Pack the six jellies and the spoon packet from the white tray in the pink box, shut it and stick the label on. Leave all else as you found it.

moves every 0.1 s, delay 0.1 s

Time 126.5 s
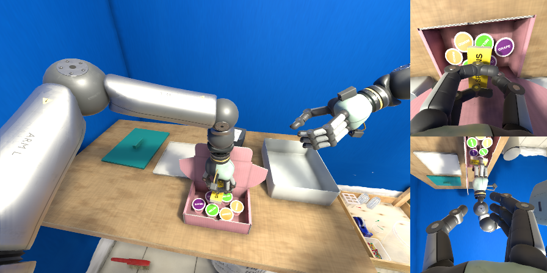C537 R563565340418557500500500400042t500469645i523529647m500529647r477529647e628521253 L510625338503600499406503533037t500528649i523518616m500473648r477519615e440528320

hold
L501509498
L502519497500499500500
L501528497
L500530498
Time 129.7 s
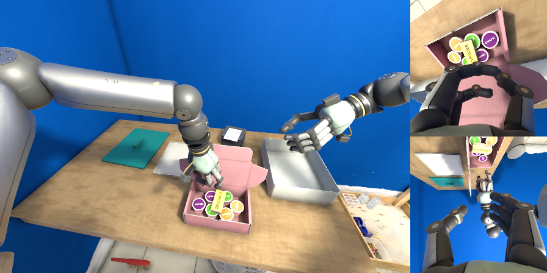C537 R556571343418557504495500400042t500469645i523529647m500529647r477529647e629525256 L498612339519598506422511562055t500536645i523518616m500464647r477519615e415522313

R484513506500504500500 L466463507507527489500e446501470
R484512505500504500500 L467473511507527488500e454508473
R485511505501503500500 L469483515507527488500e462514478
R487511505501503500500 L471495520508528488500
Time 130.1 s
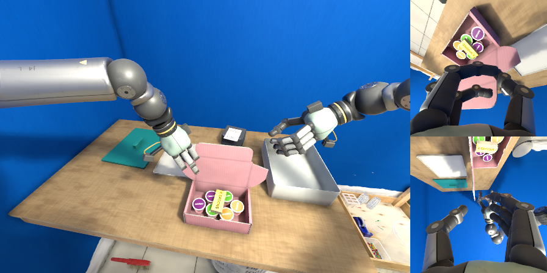C537 R550576346418557508490500400042t500469645i523529647m500529647r477529647e629528259 L484597343538592506454513588055t500536645i523518616m500464647r477519615e391523301

R489509504500503500500 L474506524508527488500
R491507503 L477516528508526489500
R493505502500502500500 L480521528508524490500
R495504501 L486520522506519492500
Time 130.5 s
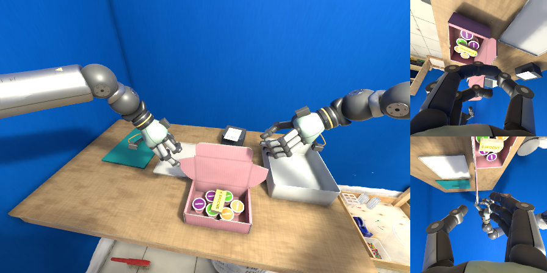C537 R545581348419558511487500401042t500469645i523529647m500529647r477529647e628529261 L473598353555584497495507600055t500536645i523518616m500464647r477519615e382531297

R497503500 L491516515504513495500
L496508507502506498500
R499499498 L499502501501501499500
hold
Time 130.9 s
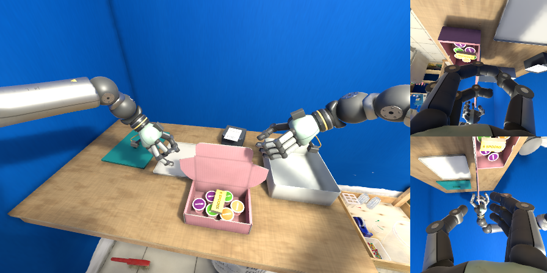C537 R543582349419558512485500401042t500469645i523529647m500529647r477529647e628530262 L468605360561579490515501599055t500536645i523518616m500464647r477519615e384534300

R500499498
hold
L501499499
L502499499
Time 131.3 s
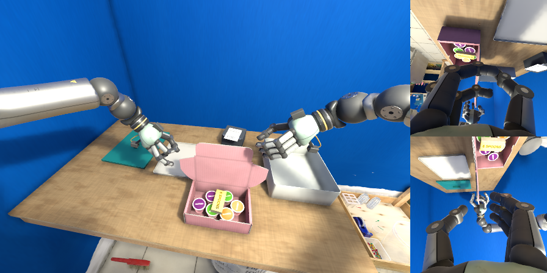C537 R543582349419558512485500401042t500469645i523529647m500529647r477529647e628530262 L468605360561579491515500599055t500536645i523518616m500464647r477519615e384534300

R500499498 L503499498
hold
hold
hold
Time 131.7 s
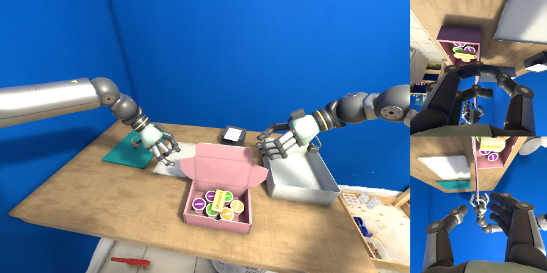C537 R543582348419558512485500401042t500469645i523529647m500529647r477529647e628530262 L469605360561579491515500599055t500536645i523518616m500464647r477519615e384534300

R493505500500501500500t500503500i500497500m500497500r500497500 Lt500494500i500463528m500507500r500462528
R486512501t500506500i500493500m500493500r500493500 Li500456530r500455530
R480516502502500500500t500509500i500490500m500490500r500490500 Lm500506500
R478516502504500500500t500511500i500489500m500489500r500489500 Li500478507r500478508
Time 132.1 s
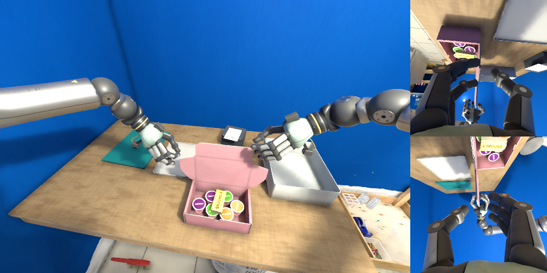C537 R539586349419558513484500401034t500473645i523525647m500525647r477525647e627531264 L469605360561579491515500599045t500532645i523486643m500469647r477486642e384534300

R480515501507500499500t500503499i500498499m500498499r500498499e495502509
R483512499511500498500t500510497i500495498m500495498r500495498
R489507497517501498500t500502500i500497500m500497500r500497500
R496504495521501497500t500503501
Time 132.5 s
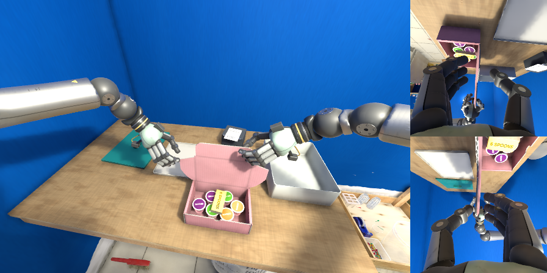C537 R531592350420557520485513402018t500482644i523517646m500517646r477517646e626532267 L469605360561579491515500599042t500531645i523472646m500471647r477472647e384534300

R499502493525500496500t500502500i500499500m500499500r500499500
R499502492527500496500t500511496i500495498m500495498r500495498
R499503491528500496500t500501500i500499500m500499500r500499500 L500499499
R499504490528500496500t500502500i500498500m500499500r500499500
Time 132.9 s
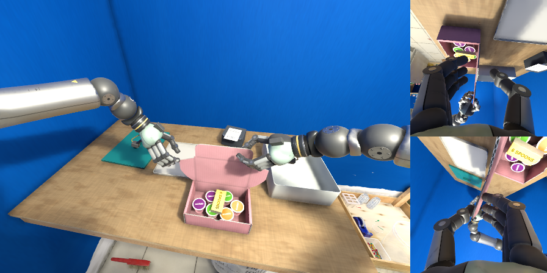C537 R530593348423550541486549414010t500486643i523515646m500514645r477514645e631536260 L469605360561579491515500599042t500531645i523472646m500471647r477472647e384534300

R499505489528501495500t500503499i500496499m500499500r500499500e513523485
R499505488528501495500i500497499
R499507490528500496500
R499508493528500496500t500505498
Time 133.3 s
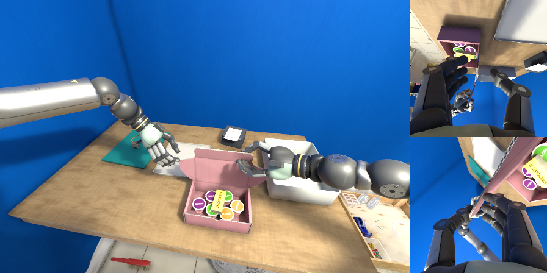C537 R529595344427534559491581441012t500483645i523517646m500513646r477513646e636544254 L469605360561579491515500599042t500531645i523472646m500471647r477472647e384534300

R500509497526500496500e504533498
R501511502525500496500e501531504
R502516508522500497500
R503522513519500497500t500507498i500495499
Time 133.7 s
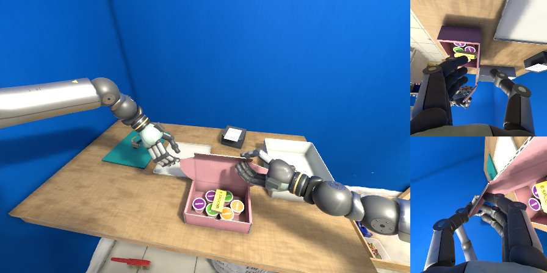C536 R529598344428514568496597475013t500482645i523517646m500513646r477513646e638556253 L469605360561579491515500599042t500531645i523472646m500471647r477472647e384534301

R502524510515500497500
R502523504511500498500i500499500
R501516500506500499500i500501501
R500509499t500507497
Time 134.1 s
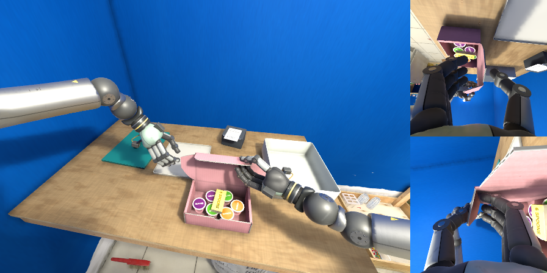C537 R530605347428503570499600495014t500481645i523512645m500513646r477513646e635565258 L469605360561579491515500599042t500531645i523472646m500471647r477472647e384534300

Rt500503499i500502501m500502501r500502501
Ri500502501
Rt500504500
Rt500506499
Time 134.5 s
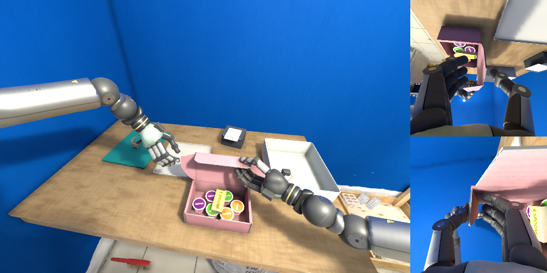C537 R530606347428502570499600496017t500479646i523514646m500514646r477514646e635567258 L469605360561579491515500599042t500531645i523472646m500471647r477472647e384534300

R500502500
Rt500508498 L499499499
Rt500509498
Rt500509497i500501500
Rt500510497
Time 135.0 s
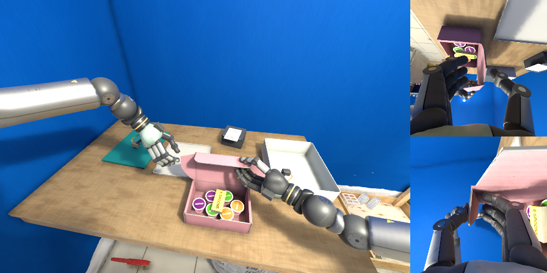C537 R530606347428502570499600496017t500480646i523514647m500514646r477514646e635567258 L469605360561579491515500599042t500531645i523472646m500471647r477472647e384534300

hold
Rt500510497
R500502499498499500500t500508497i500502500m500502500r500502500
R499499495493499501500t500504497i500505500m500506500r500506500
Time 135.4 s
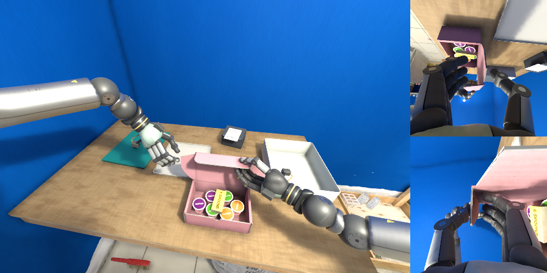C537 R530606347428502570499600496014t500482646i523515646m500514646r477514646e635567258 L469605360561579491515500599042t500531645i523472646m500471647r477472647e384534300

R499495491487500502500t500499497i500508500m500509500r500509500
R499487485479500503500t500493498i500510500m500511500r500511500
R501479481473499504500t500490498i500510500m500509500r500509500e509468480 Le502501502
R510474477472499505500t500490499m500506500r500506500
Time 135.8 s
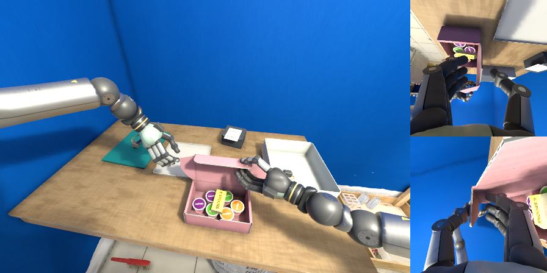C537 R530604343428513568496597478025t500480644i523522647m500523646r477523646e637561253 L469605360561579491515500599042t500531645i523472646m500471647r477472647e384534300

R521474476474499504500t500492501
R529482481474500502500i500501500
R532491490473502500500t500498502
R529501502470503498500 L500500500
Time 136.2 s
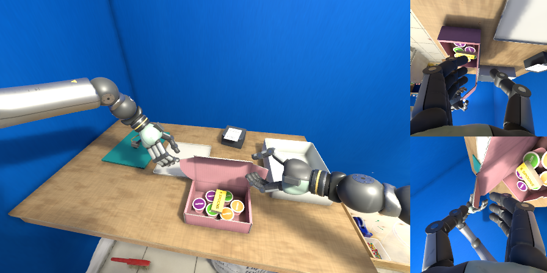C537 R538594335427534559491581442040t500470644i523529647m500528646r477528646e642551238 L469605360561579491515500599042t500531645i523472646m500471647r477472647e384535300

R525509513468504496500e491475524
R521513519467504495500e485469538
R520513520467504495500
R520512518468504495500
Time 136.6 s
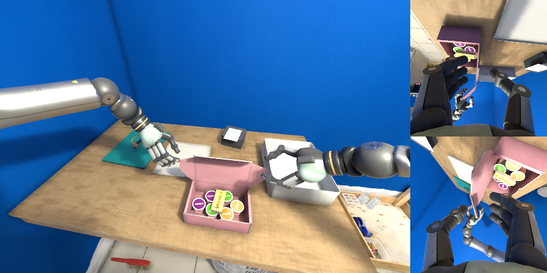C537 R549598338432561541489547412041t500469645i523529647m500529646r477529647e639542244 L469605360561579491515500599042t500531645i523472646m500471647r477472647e384535300

R518512516471504496500
R514510512477503497500
R510507508484502497500
R505503504492501498500
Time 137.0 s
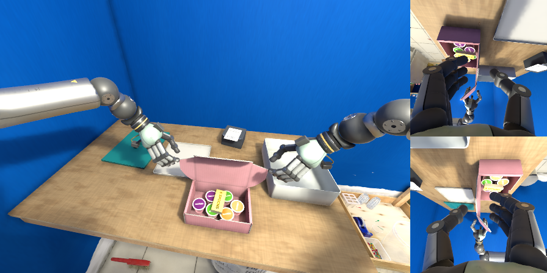C537 R557604345438577515486507401041t500470645i523529647m500529646r477529647e630534261 L469605360561579491515500599042t500531645i523472646m500471647r477472647e384534300

hold
R500499498500500500500
hold
R500500500t500502500i500499500m500499500r500499500 L501500499t500499500i500501500m500502500r500502500
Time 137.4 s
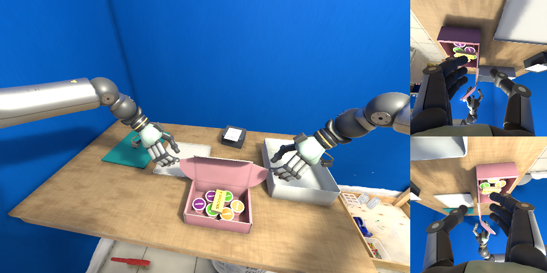C537 R559605346439579509485500401041t500470645i523529647m500529646r477529647e627533265 L469605360561579491515500599042t500531645i523472646m500471647r477472647e384535300

R495506502t500505500i500495500m500495500r500495500 L506506498t500495500i500504500m500505500r500506500e505499504
R489512503t500508500i500492500m500492500r500492500 L512512497t500492500i500508500m500508500r500509500
R485517503500502500500t500511500i500490500m500490500r500490500 L516516496500498500500t500489500i500510501m500510500r500511500
R484519502500505500500t500503500i500499500m500499500r500499500 L517518495500494500500t500490500i500510500m500507500r500506500
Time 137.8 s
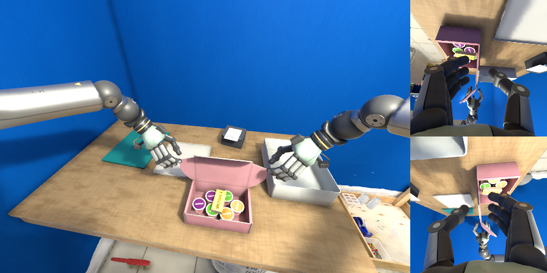C537 R557607347439579509485500401033t500473645i523525647m500525647r477525647e626534267 L471608360561579491515500599034t500527645i523475646m500475647r477477647e385535301

R486516500500510500500t500509497i500496499m500496499r500496499 L514516494500490500500t500495500i500505500m500505500r500505500
R489511498500514500500t500502500i500498500m500498500r500498500 L510512494501486500500t500499500i500501500m500501500r500502500
R492505496501520500500t500504500i500496500m500496500r500496500e509507490 L506505494501481500500t500496499i500502499m500503499r500504499
R496501495501524500500i500496500m500496500r500496500e510505487 L503502494500476500500t500499500i500501500m500501500r500501500
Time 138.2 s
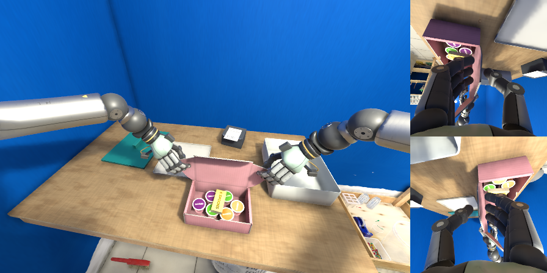C537 R550615347441579517472499404020t500481644i523519646m500519646r477519646e627538267 L477614358561579499501500600019t500519645i523483647m500482647r477484647e383539301

R497499495500526501500t500504499i500498500m500498500r500498500e508505489 L502499494500474499500t500498500m500501500r500501500
R496499495500527501500t500512495i500494498m500494498r500494498e505504493 L502500494501473500500t500496498i500502499m500502499r500502499
R495500494500527500500t500500501i500499500m500499500r500499500e501500498 L503499494501473500500t500499500i500501500m500502500r500500499
R495500494500528500500t500502500i500499500m500499500r500498500e496495504 L503499493500472500500t500498500i500501500m500501500r500502500
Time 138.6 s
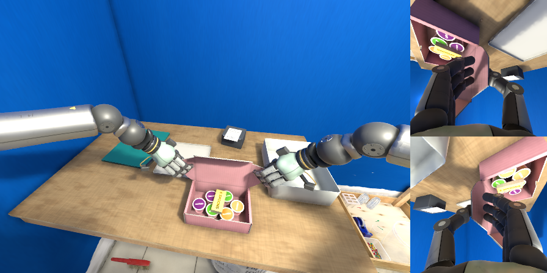C537 R549615347451579538438500421012t500485643i523515646m500515646r477516646e631540262 L479616357557579522464500593016t500517645i523485646m500484646r477485647e378542297

R494499493500528500500t500503499i500499500m500499500r500497499 L503499491500472500500t500495499i500502500m500502500r500503500
R493500492499527500500i500499500m500499500r500497499 L504499490500473500500t500494498
R492501492499528500500 L505500490500473500500t500495498m500501500r500503499e523486518
R491501492499528500500t500504499 L506500490500472500500t500497499i500499500m500499500r500502499e532480523
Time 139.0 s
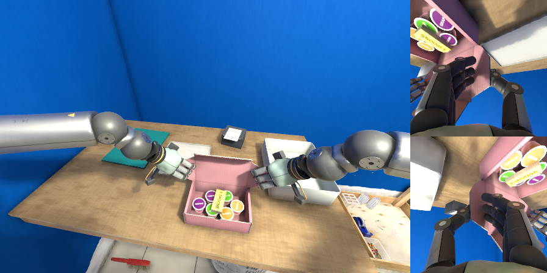C537 R547615344471579554412500452011t500485644i523514646m500514646r477516646e628537265 L480615354544579543430500571014t500517645i523487646m500486646r477486647e380541298

R490501492500527500500t500503499r500497500 L507499490500473500500t500498499e542476526
R489501493500525500500 L509499489500475500500t500499499r500501499e550477527
R483500492500520500500 L514499487501480500500m500499500
R478500490499514500500r500498500 L520498484501486501500t500497499r500501500
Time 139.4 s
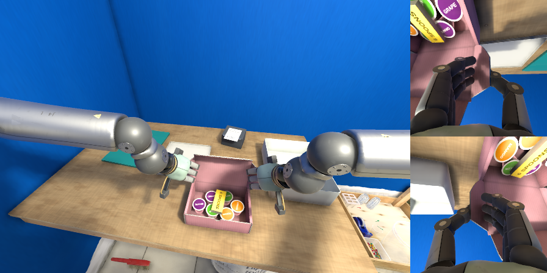C537 R544615341494578562401500490011t500485644i523514646m500513646r477516646e614529279 L482616350524579556408501539015t500518645i523486646m500485646r477486646e396532308

R476500491t500502499 L521498485t500494499i500501500m500501500r500502500
R479500494499501500500t500498501i500501501m500502501r500501501 L519498488500499500500t500492497i500502499m500502499r500503499
R487500496500499499500 L512499492500501500500r500502499
Lt500499500i500499501m500500501r500497501
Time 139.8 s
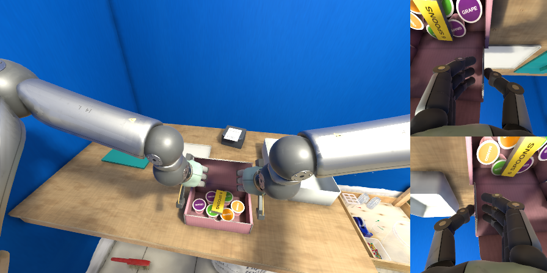C537 R535615338501579562400499502012t500484644i523514646m500514646r477514646e599525288 L490615345517579560404500527015t500518645i523486646m500485646r477488646e413526314

R499499499500499500500 Li500498501m500499501
Lt500500501r500497501
hold
Rt500502500 Lt500498500
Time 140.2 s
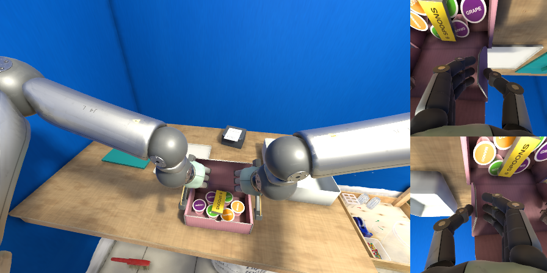C537 R534615338500579562400500501016t500481645i523515647m500515647r477515647e598524289 L491615344517579559404500528015t500518645i523486646m500485646r477486647e415526315

R499500499
R501500499500498500500t500500499i500503500m500503500r500503500 L498500500500503500500t500500499i500497500m500497500r500497500
R508499498500492500500t500496499i500507500m500506500r500506500 L493500501500509500500t500504499i500493500m500493500r500493500
R516498498500485500500t500491499i500510500m500509500r500509500 L485499503499515500500t500509499i500490500m500490500r500490500
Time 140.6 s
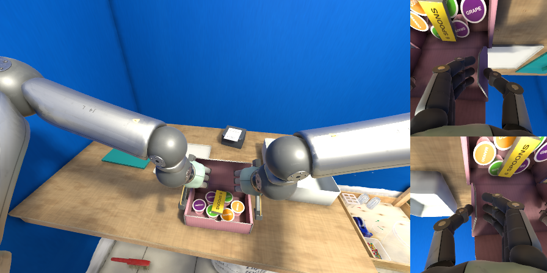C537 R534615338500579562400500500017t500481646i523515647m500516647r477516647e599525289 L491615344518579559404500529016t500518645i523485646m500485646r477485647e413526315

R525496499500479500500t500487499i500511500m500511500r500511500e561520457 L476497506499521500500t500513499i500489500m500489500r500489500e430524470
R530493499500476500500t500488499i500508500 L471493507500523500500t500513499i500492500
R530480492501484500500t500494500 L469480501500516500500t500506500
R526468485500497500500t500499500 L472469493499504500500t500501500
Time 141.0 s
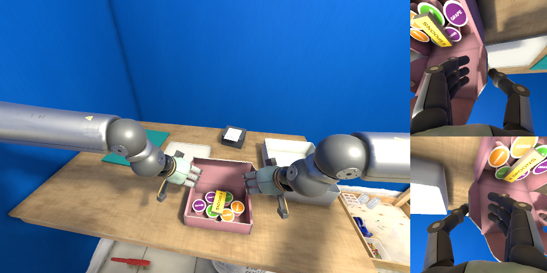C537 R543614338483579559404500472039t500470645i523527647m500527647r477526647e622532271 L482614347534579552416500554038t500530644i523473647m500473647r477473647e387535302

R519471488492508503500 L479471495491492499500
R513483497482515507500 L487483501481484499500
R509492505476519509500e486483511 L493492507475481499500
R508496507474520510500 L495496509473480498500e521484513
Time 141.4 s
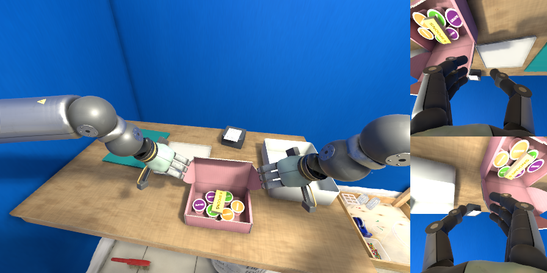C536 R552604335482584550403491479042t500468645i523528647m500528647r477528647e628530263 L473604347532585543413509548042t500531644i523472647m500472646r477472647e380533296

R507496506473520510500 L495496508472479498500
R507496504474519511500 L495496506472480498500
R508497505474520511500 L495497506472480498500
R508498506474520511500 L495498508472480498500e525492515
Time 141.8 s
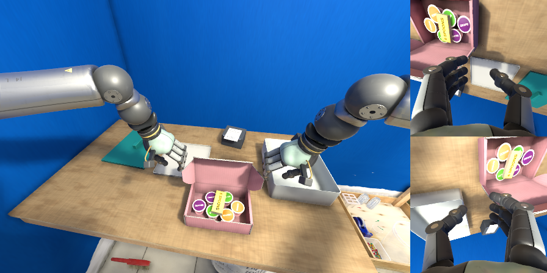C537 R555602336478596520404475515042t500469645i523528647m500528647r477528647e622526268 L470602349526596513404525513041t500531644i523472647m500472646r477472647e388528300

R507499507474519510500e480496521 L495498509472480498500e527491514
R507499506474519510500e477492520 L495498509473480497500e528492514
R507498506474519511500e476495521 L495499507473480497500e529497516
R506500505474520511500e476501523 L496500506473480498500e533499517
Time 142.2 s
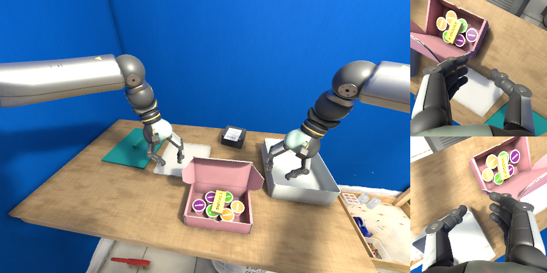C537 R558602339465593491419475553042t500469645i523528647m500529647r477528647e614524276 L468602352531593481407525473041t500531644i523472647m500472646r477472647e398525306

R505502506475520510500e474506525 L498502506472480498500e536502519
R503504507475519511500e472510527 L500504507473480497500e539507519
R498510510474519511500e468518530 L506509510473480497500e541515521
R492516514474519511500 L512516511473480497500e542528523
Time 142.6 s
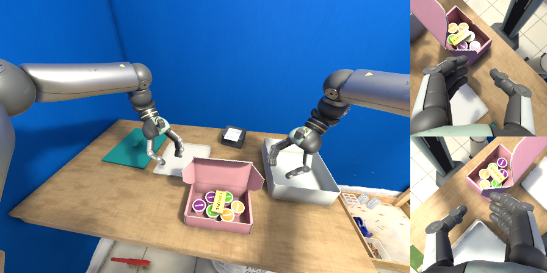C537 R560602342445579471442490581042t500469645i523528647m500529647r477528647e604526285 L467602355543579456421510439041t500531644i523472647m500472646r477472647e411525313

R486520516475519511500e472538529 L518520511474481497500e535537521
R484522514477518510500e485542520 L520522509475483497500e521542516
R487518509482514508500e494536511 L516518505480486498500e509537509
R491511504488510505500e498527506 L510511501487490499500e502527505
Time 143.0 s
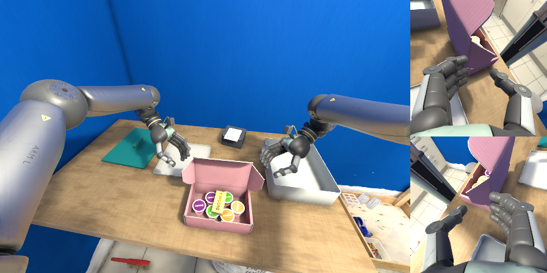C537 R555610348426556463467516593042t500469645i523528647m500529647r477528647e594540296 L474610360560556443441484421041t500531644i523472647m500472646r477472647e424539321

R495504501494505503500e499516504 L505504499494494499500
Re498508503
hold
hold
